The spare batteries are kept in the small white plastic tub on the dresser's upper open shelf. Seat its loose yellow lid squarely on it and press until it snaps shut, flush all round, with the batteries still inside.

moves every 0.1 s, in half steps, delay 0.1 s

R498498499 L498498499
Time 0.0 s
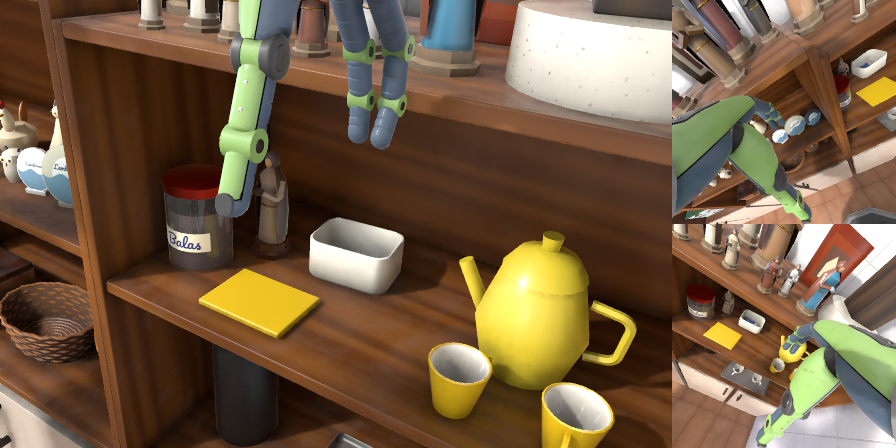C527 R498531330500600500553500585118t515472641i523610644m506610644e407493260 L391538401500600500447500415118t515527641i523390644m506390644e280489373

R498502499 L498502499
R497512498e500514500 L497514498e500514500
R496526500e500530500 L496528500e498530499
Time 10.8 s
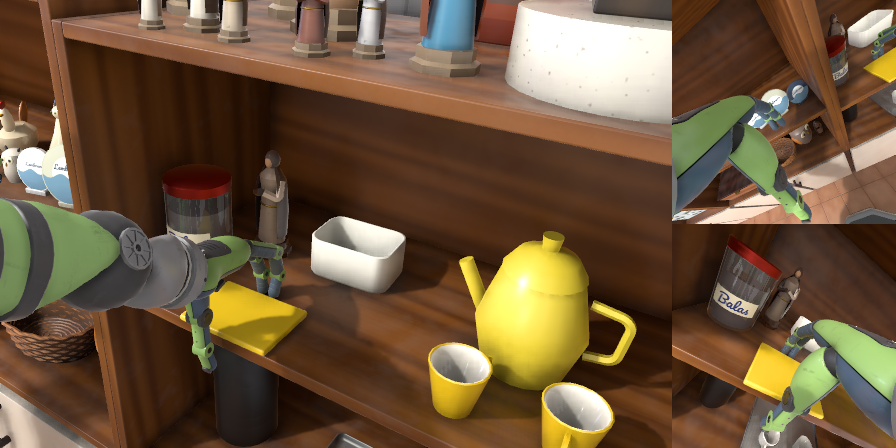C527 R478605388518594529549466580101t515485644i523600644m506600644e414526273 L391573401500600500447500415118t515527641i523390644m506390644e281524373

R500498500
R501498503
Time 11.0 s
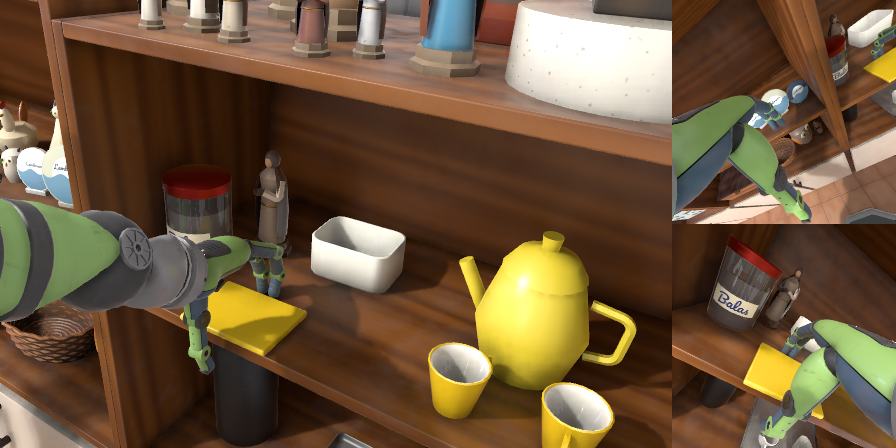C527 R478605388518594529549466580103t514482643i523600644m506600644e414526273 L391573401500600500447500415118t515527641i523390644m506390644e281524373

R501498503t500504503i500495500m500495500
Rt501511501i500489500m500490500
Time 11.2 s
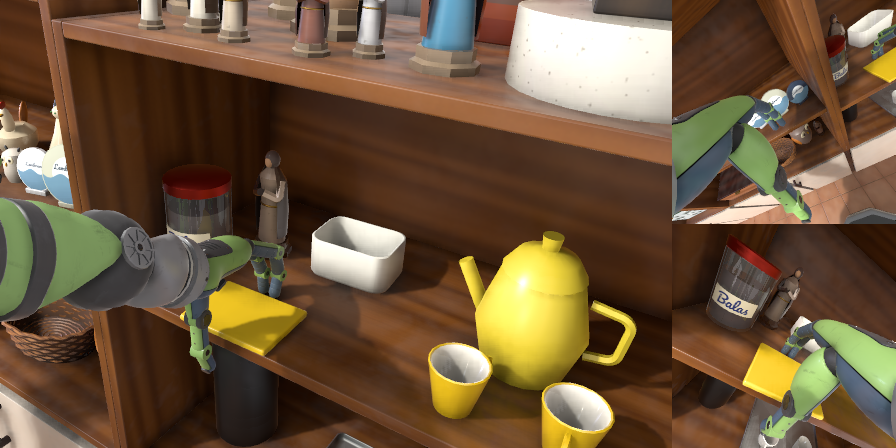C527 R478605389518594529549466580102t515483643i523600644m506599644e415526273 L391573401500600500447500415118t515527641i523390644m506390644e281524373

Rt500508503i500498500m500498500
Rt500506502i500498500m500498500
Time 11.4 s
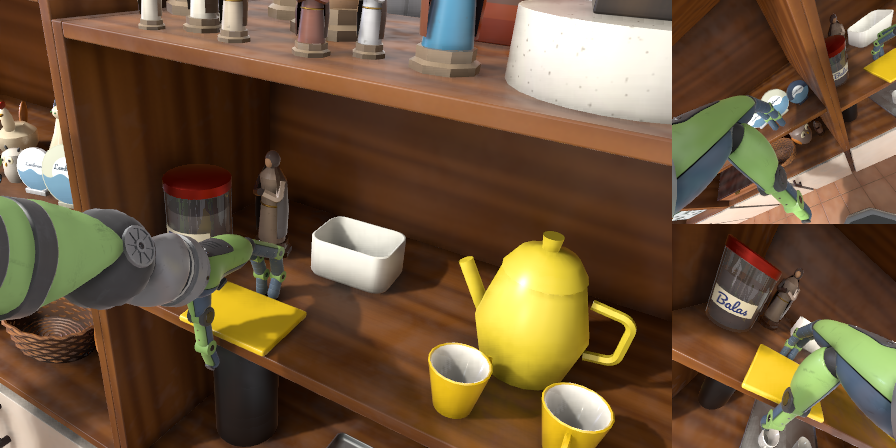C527 R478605389518594529549466580089t515490645i523592644m506594644e415526274 L391573401500600500447500415118t515527641i523390644m506390644e281524373

R498500499t500507501i500496500m500497500
Rt500509500i500494500
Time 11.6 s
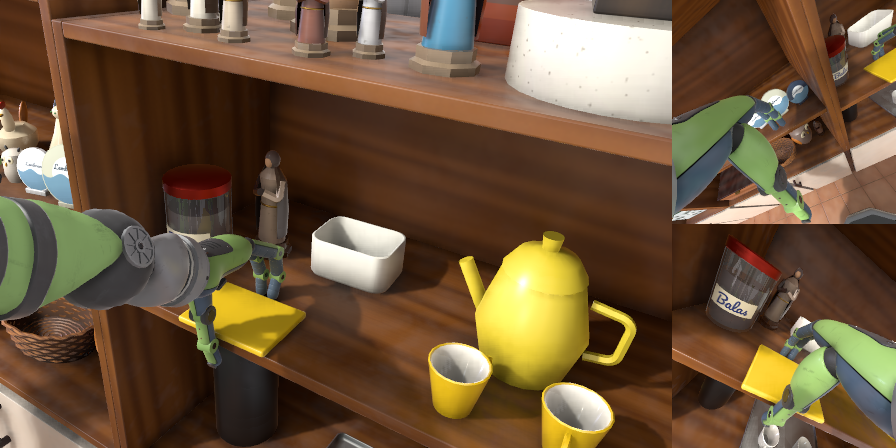C527 R478605389518594529549466580088t515491647i523594644m506595644e415526274 L391573401500600500447500415118t515527641i523390644m506390644e281524373

hold
hold
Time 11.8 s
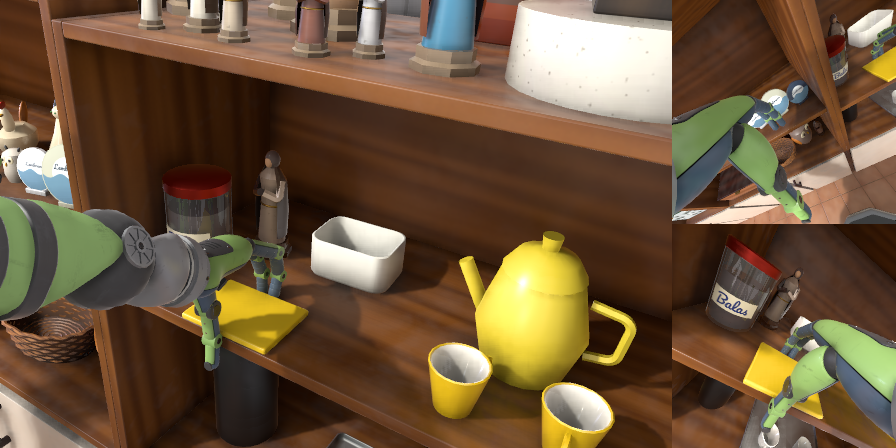C527 R478605389518594529549466580097t514485643i523597644m506598644e415526274 L391573401500600500447500415118t515527641i523390644m506390644e281524373

Rt501514503i499491500
Rt501511501i499491500
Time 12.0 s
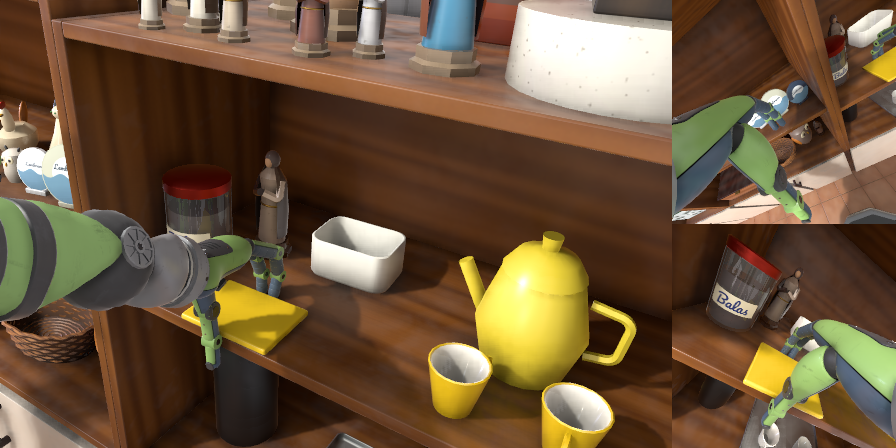C527 R478605389518594529549466580088t515493647i523595644m506596644e415526274 L391573401500600500447500415118t515527641i523390644m506390644e281524372

Rt501503499m500495499
Rt500503500i500495500
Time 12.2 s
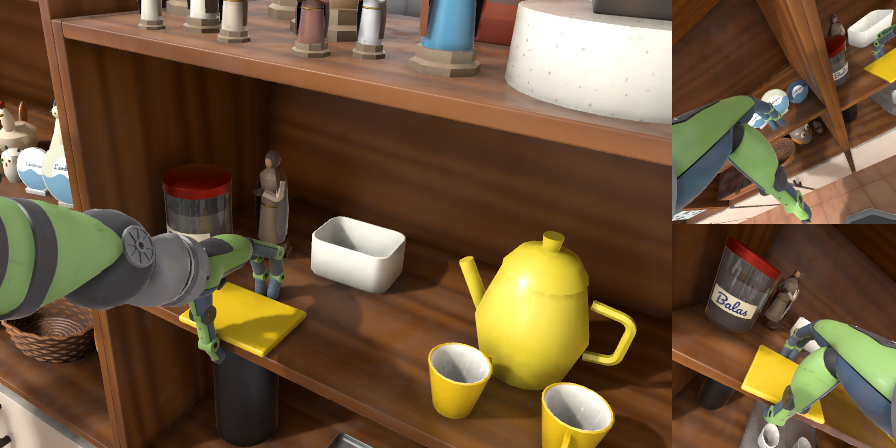C527 R478605389518594529549466580082t515496646i523592644m506594644e415526274 L391573401500600500447500415118t515527641i523390644m506390644e281524372

Rt501507499i500495500
Ri500492500m500495500
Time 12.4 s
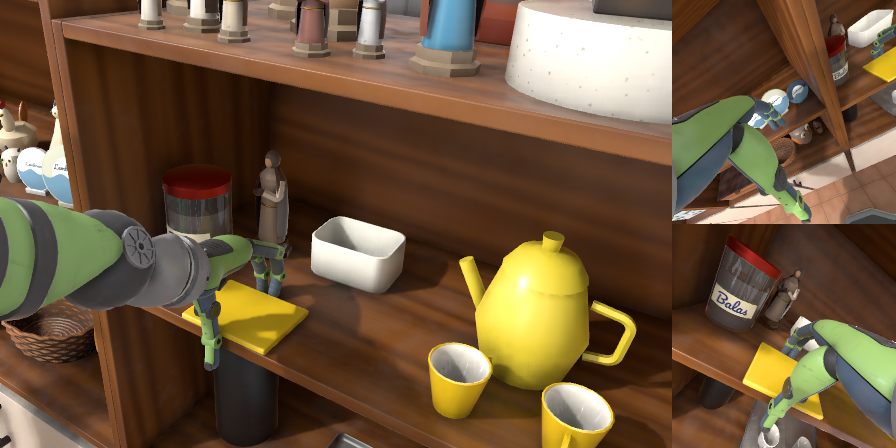C527 R478605389518594529549466580098t515484643i523597644m506597643e415526274 L391573401500600500447500415118t515527641i523390644m506390644e281524372

R497490501t501517505
R498478499
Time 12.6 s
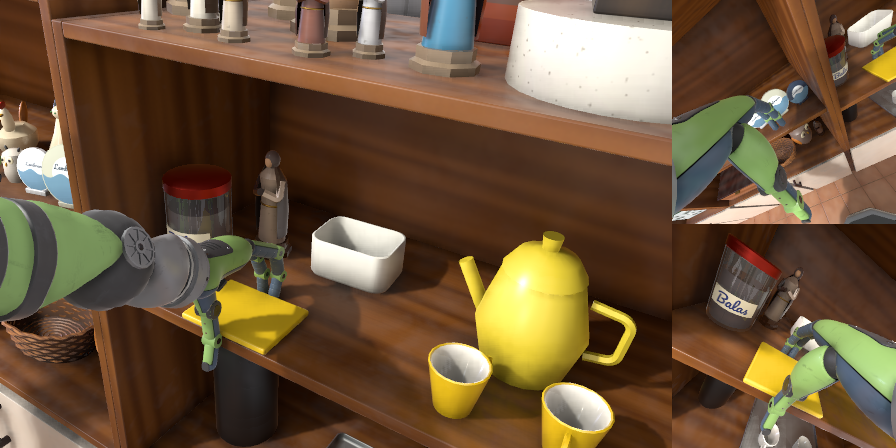C527 R478605388518594529549466580099t515485642i523598644m506598644e415526274 L391573401500600500447500415118t515527641i523390644m506390644e281524373

R499458497
R498440495t500506499i499494500m500495499
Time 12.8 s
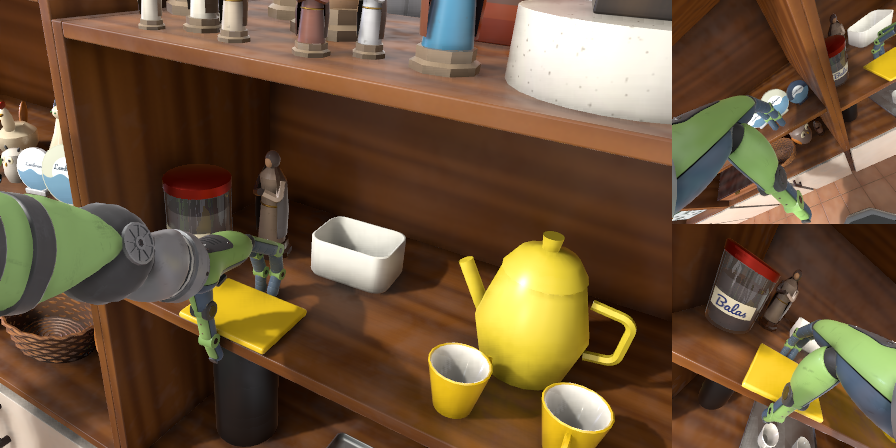C527 R478603388518594529549466580083t516495647i523592644m506593644e415526273 L391573401500600500447500415118t515527641i523390644m506390644e281524372

R506426501503498499500m500498500
R523426513t500510500
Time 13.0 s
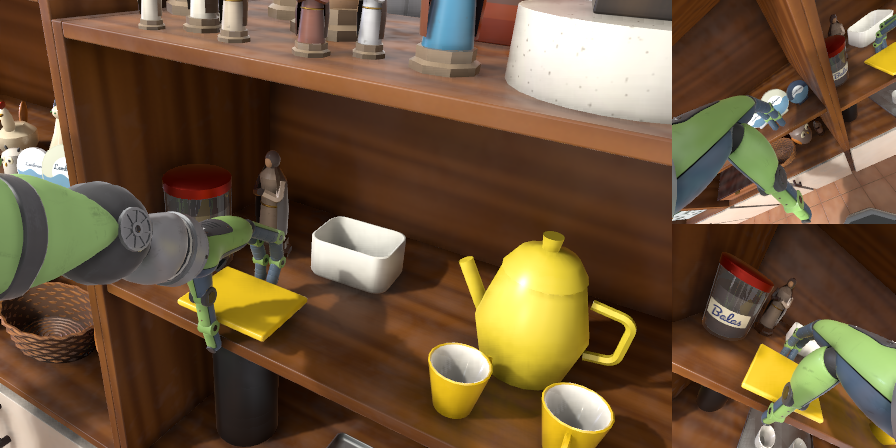C527 R478597388518594529549466580092t515488646i523595644m506595643e414526271 L391573401500600500447500415118t515527641i523390644m506390644e281524373

R544442527503496499500
R565468544t501516504
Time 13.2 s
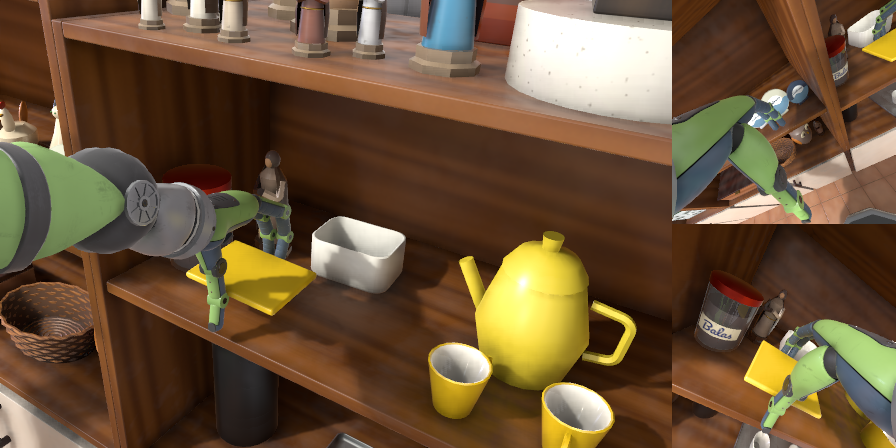C527 R481591390518594530548465580097t515486643i523598644m506599644e415527270 L391573401500600500447500415118t515527641i523390644m506390644e281524372

R574488556501496498500i500489500m500492499
R575498563502496497500t500504499i500492500m500494499
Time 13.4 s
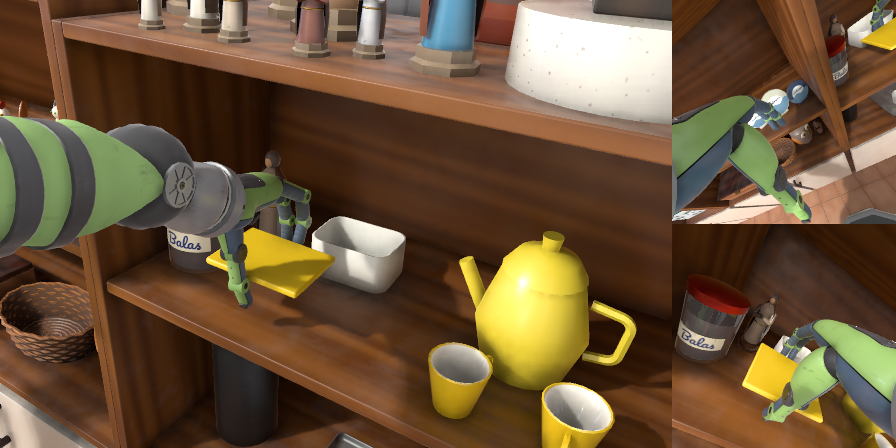C527 R488588394517594530547465581081t515497647i523592644m506593644e419527273 L391573401500600500447500415118t515527641i523390644m506390644e281524373

R573498566504496498500
R572498568504496498500t500508499i500495500m500497500
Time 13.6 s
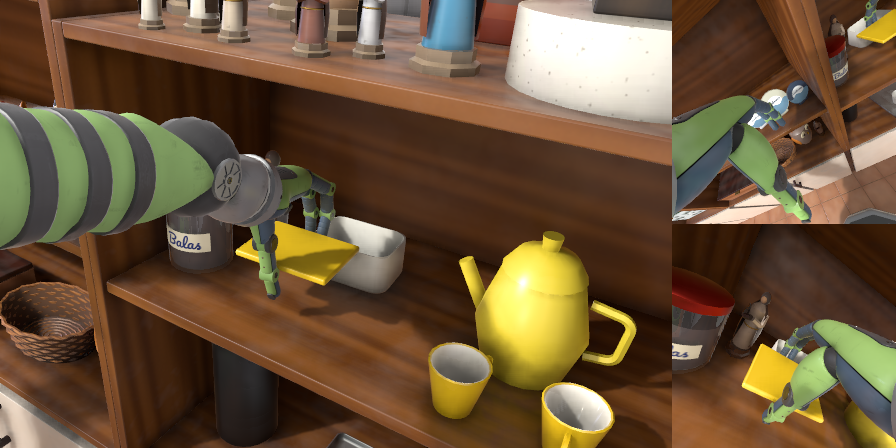C527 R495588401517594531546465582091t515488646i523594644m506595643e425528280 L391573401500600500447500415118t515527641i523390644m506390644e281524373

R565498564504496498500
R556498555t501518504i499490500m500493499
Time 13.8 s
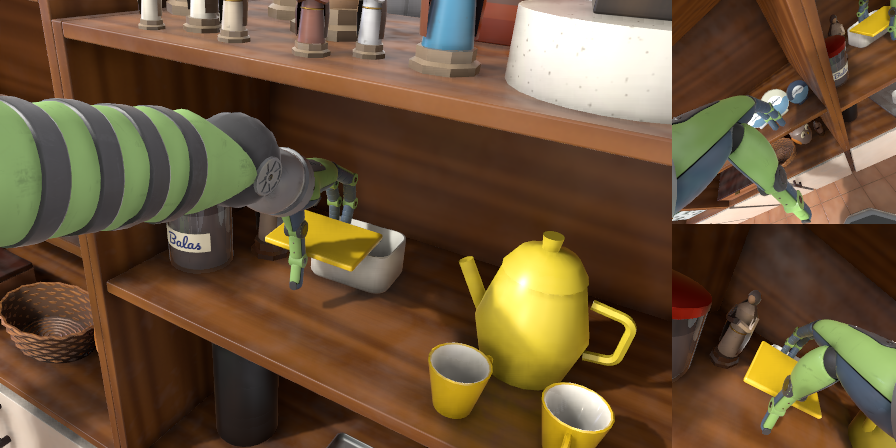C527 R502588407517593532545464582099t515485642i523598644m506599644e431530287 L391573401500600500447500415118t515527641i523390644m506390644e281524372

R544498541
R530498528t501512501i499489500m500491499
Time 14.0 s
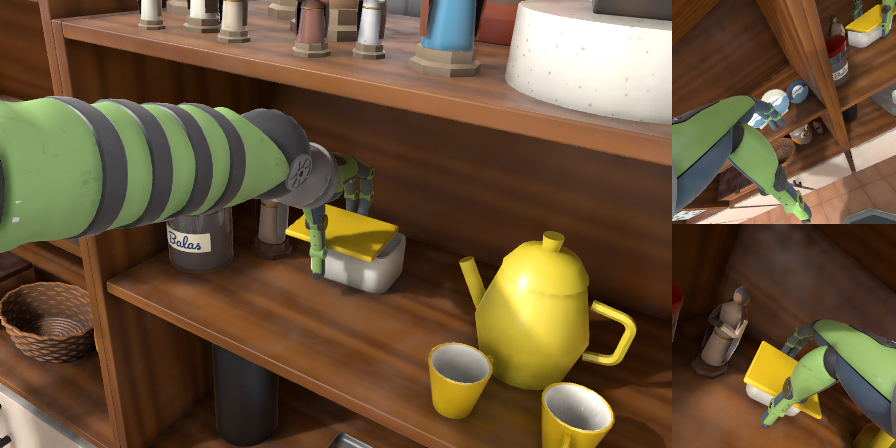C527 R507588412517593532544463582087t515494648i523595644m506596643e435533292 L391573401500600500447500415118t515527641i523390644m506390644e280524372

R518498517t500503499i500492500m500494500
R507496508
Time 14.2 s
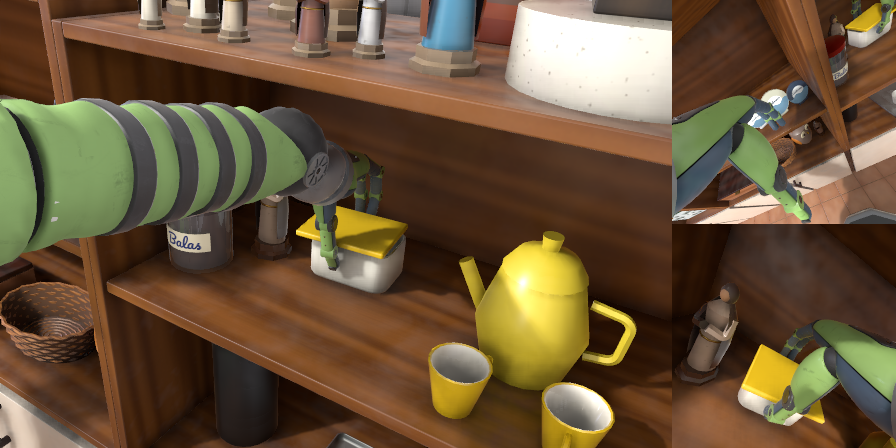C527 R510589415517593533544463582080t515497647i523591644m506592643e438534296 L391573401500600500447500415118t515527641i523390644m506390644e280524372

R501498503t500508499i500495500m500497500
Rt501517503i499492500m500495500
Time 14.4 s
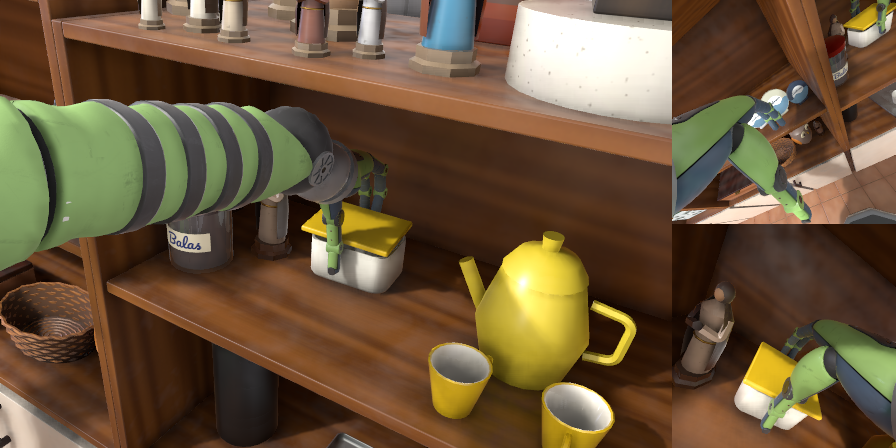C527 R511589416518593533544463582098t514484643i523597644m506597644e439535297 L391573401500600500447500415118t515527641i523390644m506390644e280524372

hold
hold
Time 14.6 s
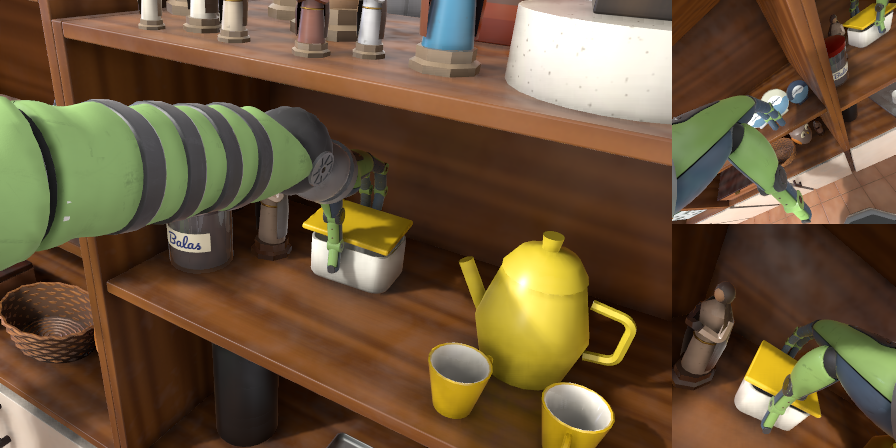C527 R511589416518593533544463582098t515487643i523599643m507599644e439535297 L391573401500600500447500415118t515527641i523390644m506390644e280524372

R498498499t501512501i500488500m499491499
R501500498497498498500t500504499m500494499
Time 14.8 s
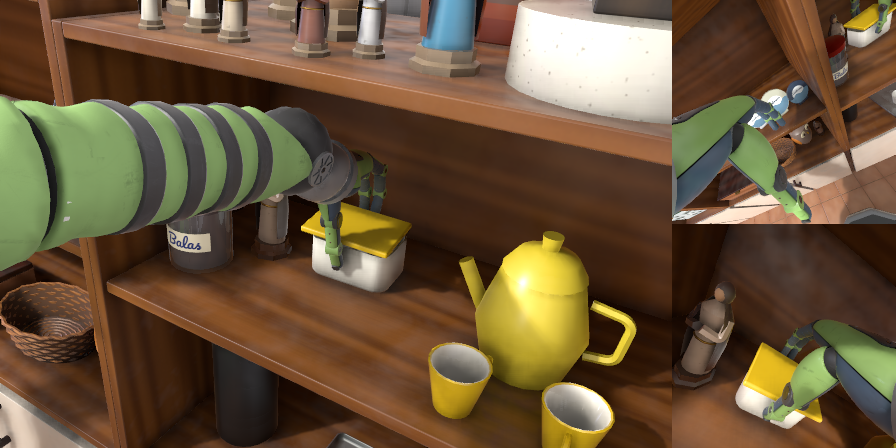C527 R511589416518593533544463582081t515498647i523593644m506594644e439535297 L391573401500600500447500415118t515527641i523390644m506390644e280524372

R502502497493498496500
R501506498490498497500t500508499i500494500m500497499
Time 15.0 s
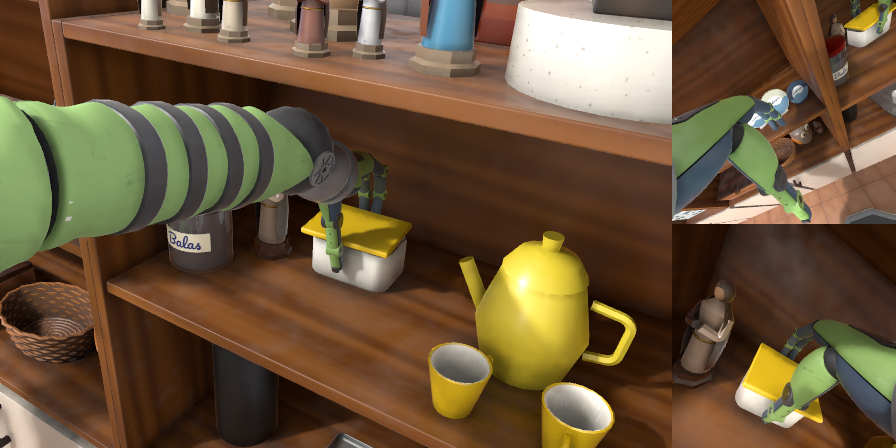C527 R511589416518593532543463583091t515489646i523594644m506595644e439535297 L391573401500600500447500415118t515527641i523390644m506390644e280524372

R498506499491500500500t501517503i499492501m500494500
R498508499
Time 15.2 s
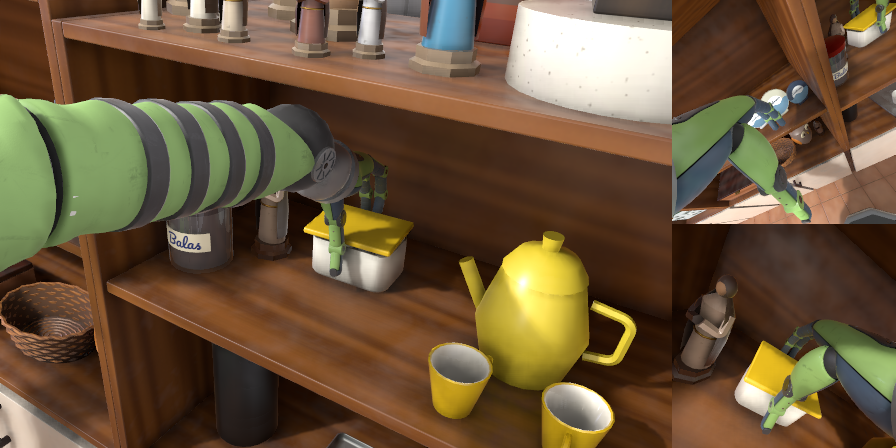C527 R512590416519594529542466584099t515485642i524598644m506599643e439535298 L391573401500600500447500415118t515527641i523390644m506390644e280524372

R497506498
R497504498t501512501i499488500m500491499
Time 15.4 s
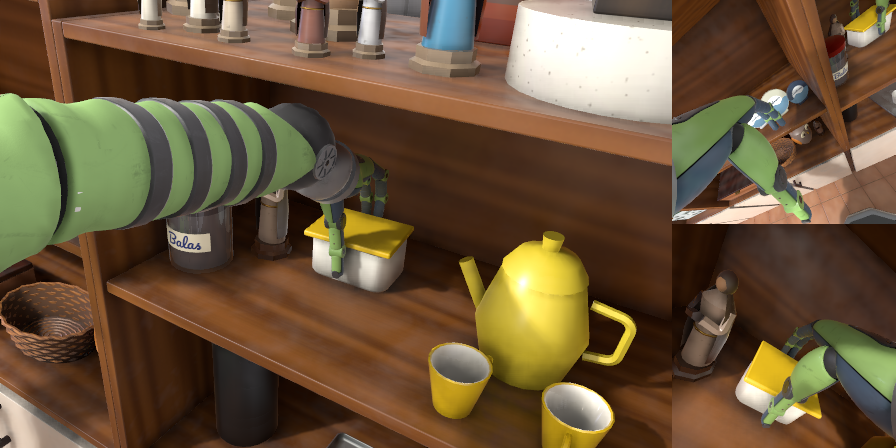C527 R512591415518594527543467584087t515494648i523596644m506597644e440535299 L391573401500600500447500415118t515527641i523390644m506390644e280524372

R498504499t500503499i500491499m500493499
R498506499
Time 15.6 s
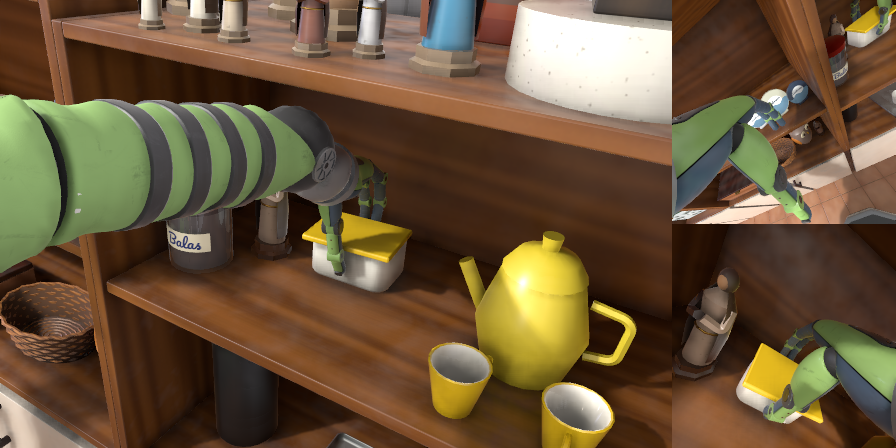C527 R512591415518594528543467584080t516498647i523592644m506593644e440535299 L391573401500600500447500415118t515527641i523390644m506390644e280524372

R498508499t500508499i500494499m500496499
R498498499t501517503i500493500m500495499
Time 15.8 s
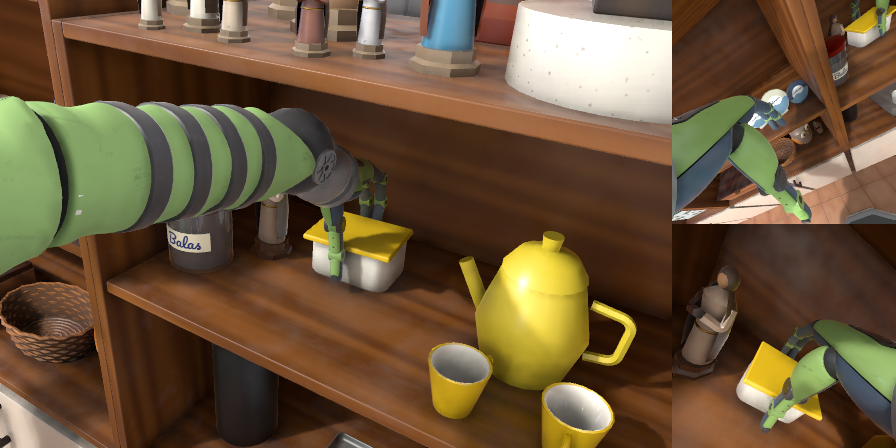C527 R512592415518594528543467584097t514485643i523596643m506597644e440535299 L391573401500600500447500415118t515527641i523390644m506390644e280524372

hold
Ri499489501
